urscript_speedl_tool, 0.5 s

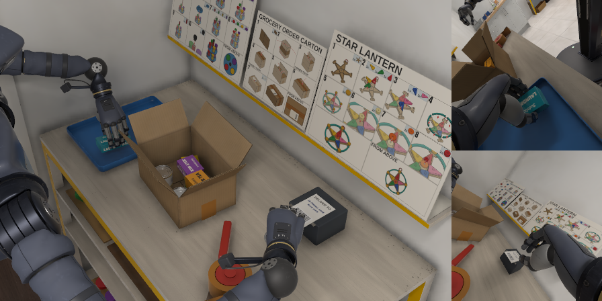R 117 932 897, 10 77 63, 12 -64 76, 11, tips 15 34 124, 21 60 126, 4 60 125, -13 60 122, -28 62 110. L -359 1107 1446, 0 100 0, -47 0 88, 44, tips 16 -15 124, 20 -74 125, 4 -74 125, -12 -74 121, -27 -71 109. Base. Camera 1993, 0 62 78, 100 0 0

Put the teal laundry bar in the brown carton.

speedl(in_tool([0.000, 0.000, 0.000, 0.00, 0.00, 0.00]), a=5) # right
rq_move(226) # right
set_thumb([0.000, 0.000, 0.000]) # right
set_index([0.000, 0.000, 0.000]) # right
set_middle([0.000, 0.000, 0.000]) # right
set_ring([0.000, 0.000, 0.000]) # right
set_little([0.000, 0.000, 0.000]) # right
speedl(in_tool([0.073, -0.035, -0.268, 0.22, 0.03, -0.03]), a=5) # left
rq_move(176) # left
set_thumb([-0.003, -0.002, -0.001]) # left
set_index([0.000, 0.000, 0.000]) # left
set_middle([0.000, 0.000, 0.000]) # left
set_ring([0.000, 0.000, 0.000]) # left
set_little([0.000, 0.000, 0.000]) # left
set_base([0.000, 0.000, 0.000])
